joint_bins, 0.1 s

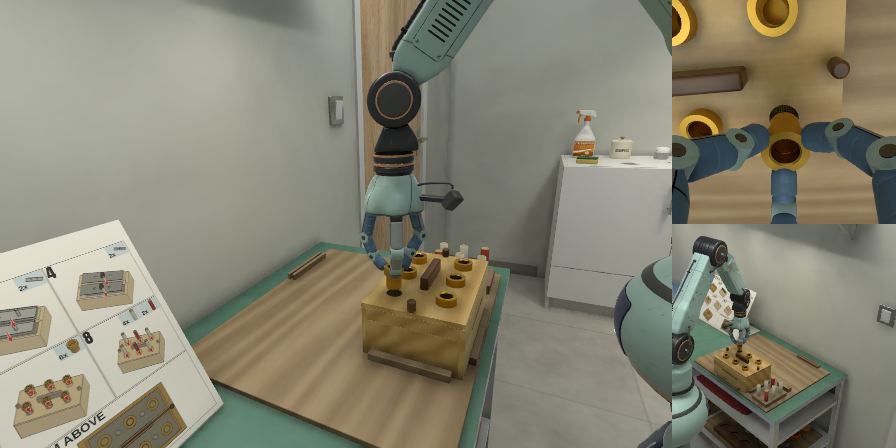R joints -34 27 113 -4 36 -34, 371 256 154, 0 0 -100, 32 95 0, 24, tips 0 -19 145, 18 11 145, -17 10 145. Torso joints 314. Base. Camera 42 701 399, 68 -66 -30, -71 -71 -5

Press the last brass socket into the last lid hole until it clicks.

129 130 128 129 127 126 17 128 128 128 128 128 128 128 128 128 128 128 128 128
